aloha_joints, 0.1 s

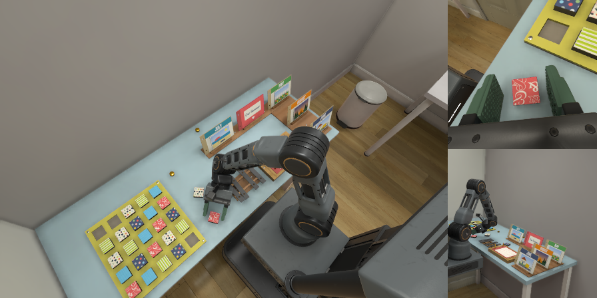R joints -17 21 129 -123 -67 -150, 305 226 52, -45 67 -59, 82 57 2, 56. Torso joints 392. Base. Camera 143 387 920, 34 -37 -86, -68 -73 5
[-0.295, 0.360, 2.255, -2.148, -1.167, -2.612, 0.59, 0.392, 0.000, 0.000, 0.000]

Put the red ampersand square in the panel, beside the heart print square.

[-0.299, 0.367, 2.252, -2.152, -1.163, -2.611, 0.59, 0.392, 0.000, 0.000, 0.000]
